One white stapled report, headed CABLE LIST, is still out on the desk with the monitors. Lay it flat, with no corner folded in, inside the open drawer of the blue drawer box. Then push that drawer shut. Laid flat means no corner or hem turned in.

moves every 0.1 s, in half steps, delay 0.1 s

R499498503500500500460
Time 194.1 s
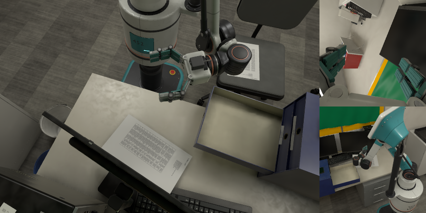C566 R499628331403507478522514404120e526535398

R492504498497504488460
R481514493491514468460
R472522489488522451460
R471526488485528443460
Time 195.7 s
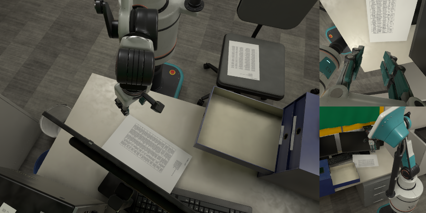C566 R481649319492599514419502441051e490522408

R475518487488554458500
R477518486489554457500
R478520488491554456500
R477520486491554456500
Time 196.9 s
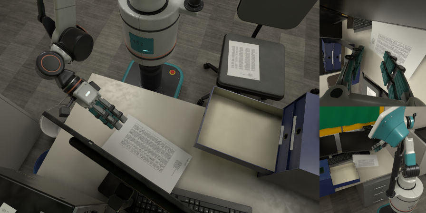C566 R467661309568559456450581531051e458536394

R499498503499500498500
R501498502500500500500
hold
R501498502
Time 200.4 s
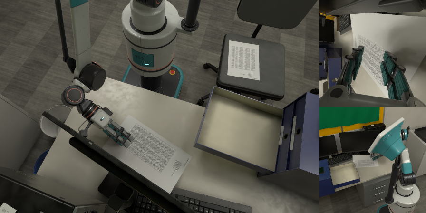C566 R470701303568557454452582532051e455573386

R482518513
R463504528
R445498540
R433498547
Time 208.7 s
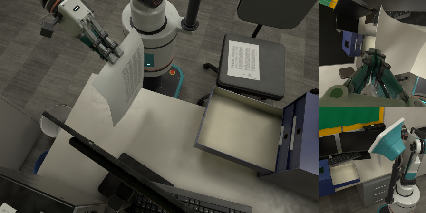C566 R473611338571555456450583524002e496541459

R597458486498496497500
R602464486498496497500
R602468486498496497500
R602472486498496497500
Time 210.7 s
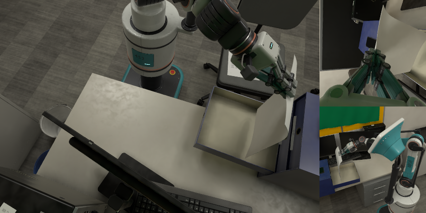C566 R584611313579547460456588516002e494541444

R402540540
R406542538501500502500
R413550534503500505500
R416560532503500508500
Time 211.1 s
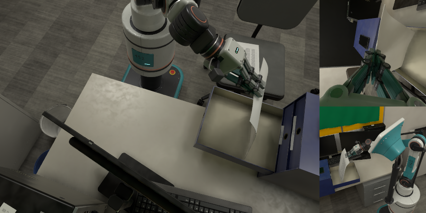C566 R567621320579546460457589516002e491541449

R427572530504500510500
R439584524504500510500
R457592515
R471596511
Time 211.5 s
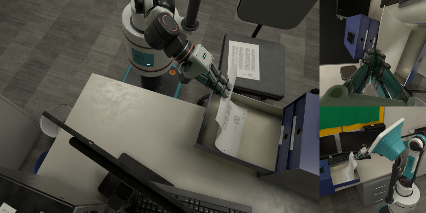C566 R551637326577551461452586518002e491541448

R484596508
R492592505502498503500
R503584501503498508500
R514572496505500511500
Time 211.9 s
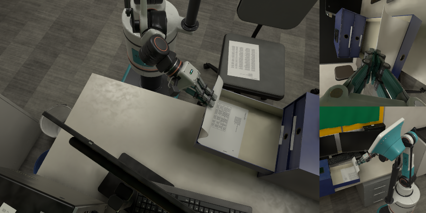C566 R547658327577551461452586518002e493544427

R526558493507500515500
R534548490507500515500
R536540489505500511500
R531532490503500508500
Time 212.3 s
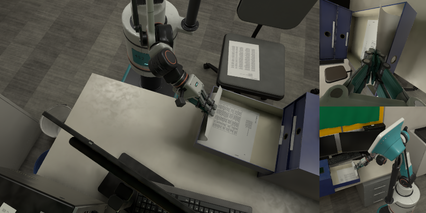C566 R552673325572560464444580521002e497548414

R527526490502500506500
R525520491
R516510495501500502500
hold
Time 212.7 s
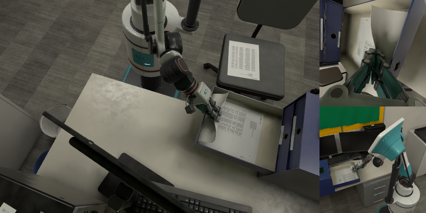C566 R559680322569563464441577522002e501552407

hold
hold
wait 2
R497496502
hold
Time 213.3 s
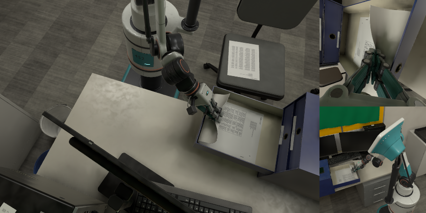C566 R560681322568564465440577523002e502552407

hold
R499498503
hold
R493488504
R482472509498498497500
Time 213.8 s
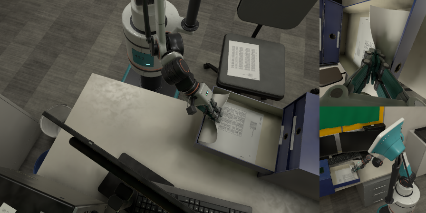C566 R559680322568564465440577523002e501552407

R471460514497498495500
R463458516497500492500
R458462519495500489500
R453470520494500487500
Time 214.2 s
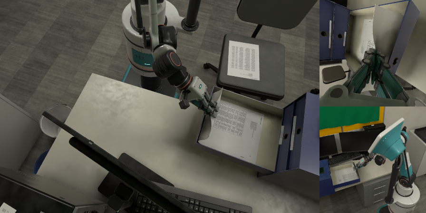C566 R553672325571560464444580521002e497548414

R449482520495500489500
R447496521497500492500
R452508521497500495500
R461516517
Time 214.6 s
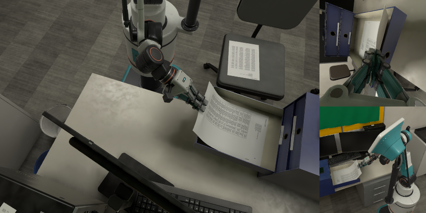C566 R541670329576553462450585519002e492547416

R474516512
R488506507
hold
hold
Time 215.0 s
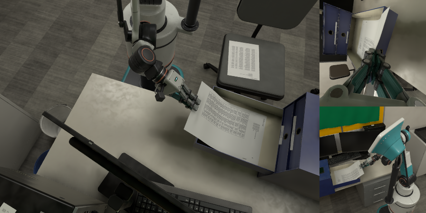C566 R537673331576553462450585518002e490549413

hold
R517502494
R535506485502500499500
R543508482501500502500
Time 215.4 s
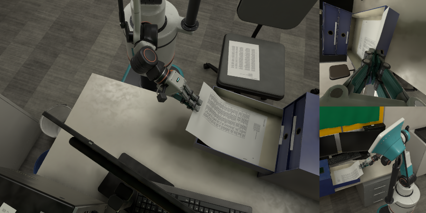C566 R539674330576553462450585519002e491549412

R543506485502500503500
R542504488502500503500
R541504486502500506500
R543508485504500510500
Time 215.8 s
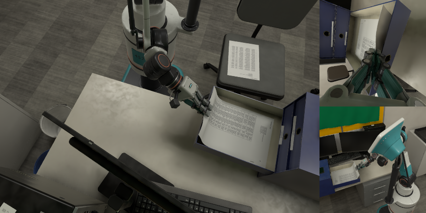C566 R549676326574556463448583520002e495550409

R541512486505500511500
R533516489502500511500
R525518494504500510500
R512512497
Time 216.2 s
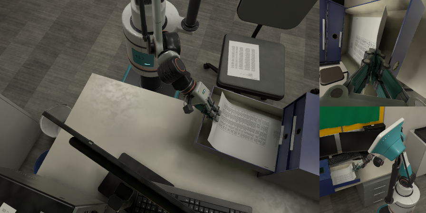C566 R558680323569563465441578522002e500551408

hold
R499496503
hold
hold
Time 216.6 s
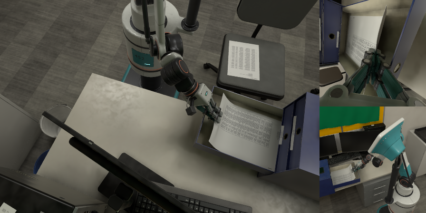C566 R559681322569564465440577523002e501552407

hold
R503488501498500501500
R506478498497500502518
R504482500
hold
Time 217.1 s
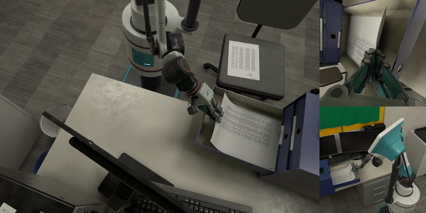C566 R560679322568564465440576523002e501551409

hold
R499498503
hold
R498494504
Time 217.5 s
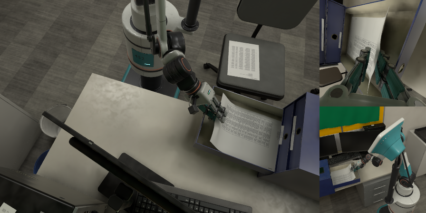C566 R560678322568564464440576522020e501551409

R491484508498500494500
R481474514497498488500
R470470516497498488500
R463474516499496491500
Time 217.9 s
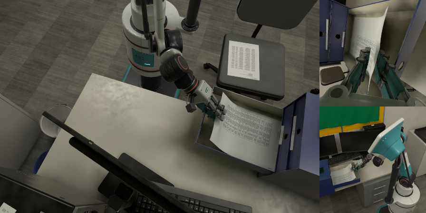C566 R558676323571561464443579521020e500550411

R452482518501496494500
R442490517502496496500
R441500518504496500500
R443510519505496504500
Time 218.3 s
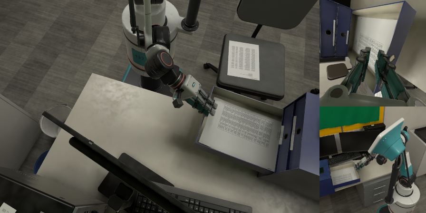C566 R548672327575557467446582520020e494548414

R452524518506496510500
R465532515509496514500
R482520509
R493506504
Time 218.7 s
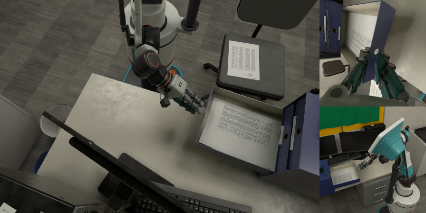C566 R538677330572563472441578522020e491549412

hold
hold
R501520502
R504540500501500502500
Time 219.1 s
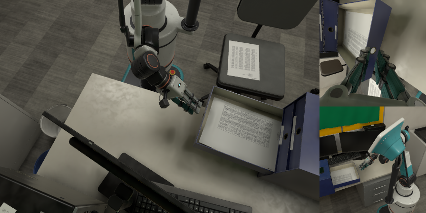C566 R537678330572564472440577523020e491549412

R508540495
R516530495
R523516495
R530506491
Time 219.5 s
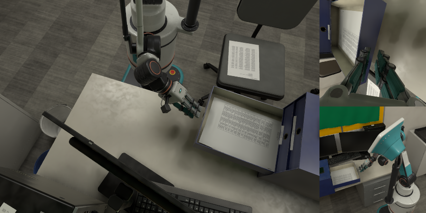C566 R539687329571565473440576523020e492554402

R539500487
R550498482
R569496475
R586496467
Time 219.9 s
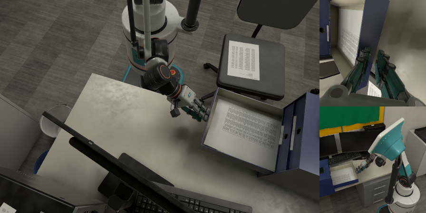C566 R548688326571565473439576523020e497556399

R594496465
R595496464
R595496466
R590496467
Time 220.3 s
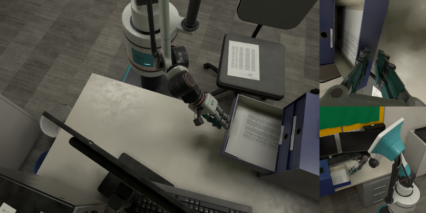C566 R569688318571565473439576523020e506558397

R584496468
R579496472
R569496475
R562496478
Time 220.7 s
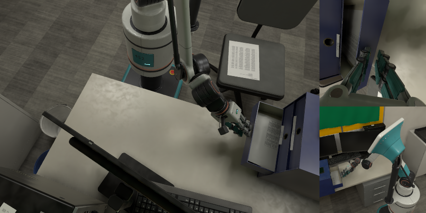C566 R588688311571565473439576523020e515562394

R554494480
R549496484
R540496484
R533496489
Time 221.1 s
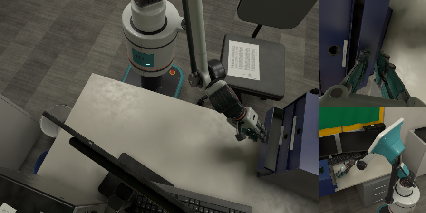C566 R601688306571565473439576523020e521565392

R524496492
R518496495
R514496496
R511496498
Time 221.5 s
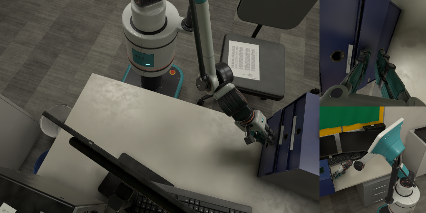C566 R607688303571565473439576523020e524567391

R509496499
R509496499
hold
hold
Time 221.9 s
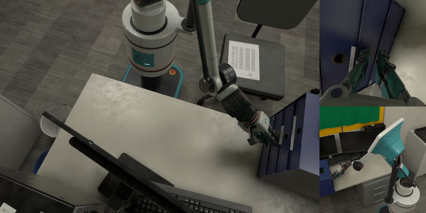C566 R610688302571565473439576523020e525568391

hold
R472492513
R446488522500500500540
R427482530500500500540
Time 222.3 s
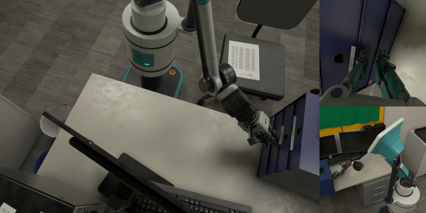C566 R608688303571565473439576523020e524567392

R423478532500500500540
R421474533500500500540
R425470531500500500540
R439472527500498500540
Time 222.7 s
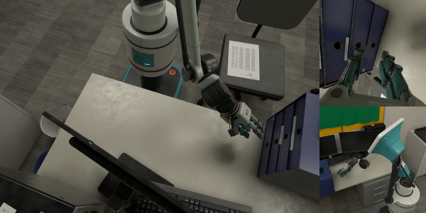C566 R591683310571565472440576523055e515560397

R455478519500498500540
R476486510500500500540
R493494504500500500532
hold
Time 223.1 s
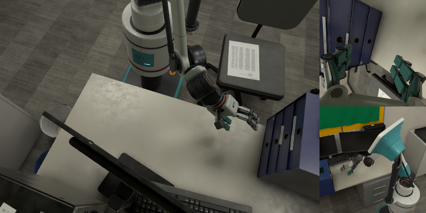C566 R581679314572564473440576523107e509556402

hold
hold
hold
hold
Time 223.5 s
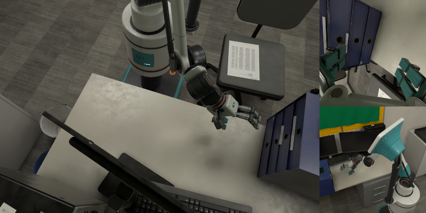C566 R581679314571565473440576523120e509556402

hold
hold
hold
hold
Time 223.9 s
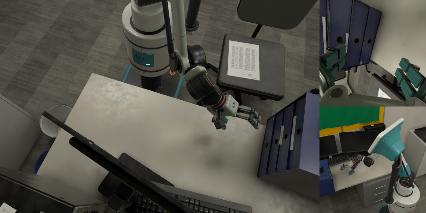C566 R581679313571565473440576523120e509556402

hold
hold
hold
hold
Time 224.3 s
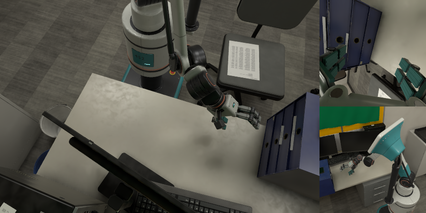C566 R581679313571565473440576523120e509556402

done
